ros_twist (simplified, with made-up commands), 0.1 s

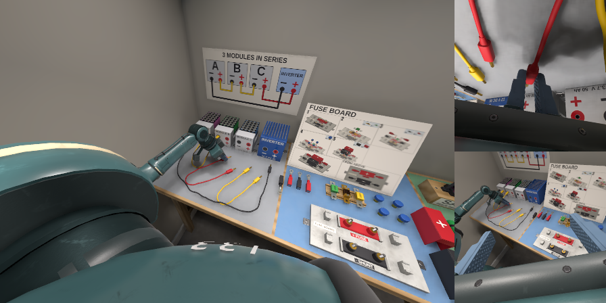R 269 -326 480, 59 70 -40, 76 -65 -2, 110. L 525 346 40, 43 -27 -86, 53 85 0, 14. Base. Head 34 43. Camera 98 46 566, 61 40 -68, 55 -83 0

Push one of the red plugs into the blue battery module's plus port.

right_twist: {linear: {x: 0.000, y: 0.000, z: 0.000}, angular: {x: 0.00, y: 0.00, z: 0.00}}
right_gripper: {position: 0.110}
left_twist: {linear: {x: 0.059, y: -0.072, z: 0.045}, angular: {x: 0.01, y: -0.01, z: 0.75}}
left_gripper: {position: 0.000}
cmd_vel: {linear: {x: 0.000, y: 0.000}, angular: {z: 0.00}}
head: {pan: 0.00, tilt: 0.00}
